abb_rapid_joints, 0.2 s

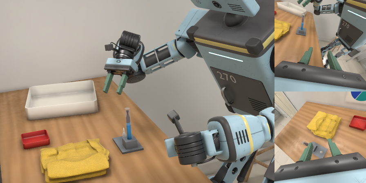R joints 76 46 -26 129 -123 90 31, 529 -214 200, 63 32 -71, 41 -91 -5, 50. L joints 110 36 -81 53 149 -105 90, 547 206 157, -53 -77 -36, -85 51 16, 50. Torso joints 356. Base. Camera 1291 1120 739, -51 -79 -34, -82 56 -6
T_ROB_R: MoveAbsJ [75.7,46.3,-25.7,129.5,-122.9,89.9,30.8], vmax, fine, tool0;
T_ROB_R: g_MoveTo 50.0;
T_ROB_L: MoveAbsJ [109.6,36.4,-81.3,53.5,148.5,-105.1,89.5], vmax, fine, tool0;
T_ROB_L: g_MoveTo 50.1;
Set_torso [355.7];
Set_base [0.0,0.0,0.0];

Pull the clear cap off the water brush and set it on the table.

T_ROB_R: MoveAbsJ [84.8,41.3,-31.1,132.8,-122.9,101.3,41.4], vmax, fine, tool0;
T_ROB_L: MoveAbsJ [102.7,39.0,-75.0,64.4,147.1,-90.2,93.9], vmax, fine, tool0;
